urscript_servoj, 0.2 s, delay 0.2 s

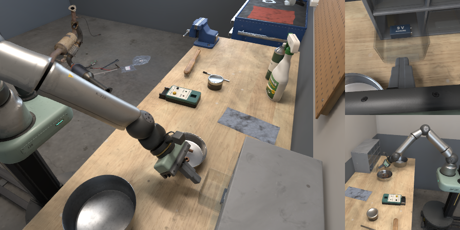R joints 17 47 35 97 -119 26 -73, 750 77 934, 76 0 -65, 0 -100 0, 0. Torso joints 516. Camera 831 -245 1484, -32 66 -68, 90 44 0
servoj([0.2933, 0.8246, 0.6138, 1.6955, -2.0710, 0.4464, -1.2786])
rq_move(255)
set_torso([0.516])

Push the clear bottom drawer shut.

servoj([0.2370, 0.8687, 0.5550, 1.5652, -1.9396, 0.3967, -1.4117])
